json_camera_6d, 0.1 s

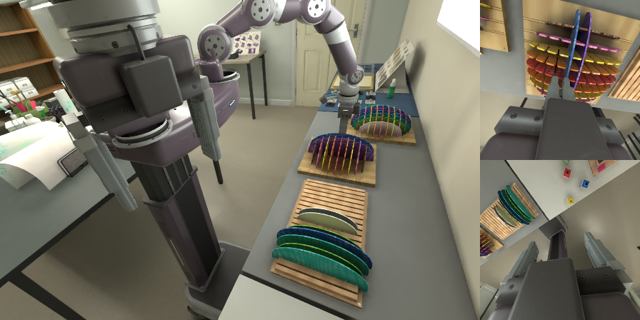R -75 10 241, 13 81 58, -74 47 -48, 94. L 429 -127 917, 13 81 58, -44 57 -69, 10. Base. Camera 613, -13 -81 -58
{"right": {"position": [-0.075, 0.010, 0.241], "rotation": [0.659, 0.366, -0.657, -0.741, 0.467, -0.483], "gripper": 0.094}, "left": {"position": [0.429, -0.127, 0.917], "rotation": [0.886, 0.162, -0.434, -0.443, 0.569, -0.693], "gripper": 0.010}, "base": [0.000, 0.000, 0.000]}

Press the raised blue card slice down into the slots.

{"right": {"position": [-0.075, 0.010, 0.241], "rotation": [0.659, 0.367, -0.657, -0.741, 0.467, -0.483], "gripper": 0.094}, "left": {"position": [0.431, -0.116, 0.924], "rotation": [0.887, 0.161, -0.434, -0.442, 0.570, -0.693], "gripper": 0.010}, "base": [0.000, 0.000, 0.000]}
